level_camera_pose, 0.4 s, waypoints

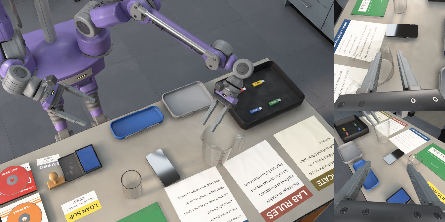R -242 1020 736, 84 53 -11, -20 12 -97, 80. L 176 1138 764, -47 70 -53, -70 8 71, 32. Camera 1302, 2 81 59, 100 -2 0
R440755434584553489480512403080 L544784441453570447430508571032

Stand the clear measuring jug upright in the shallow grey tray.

L543795440453570447430508571032
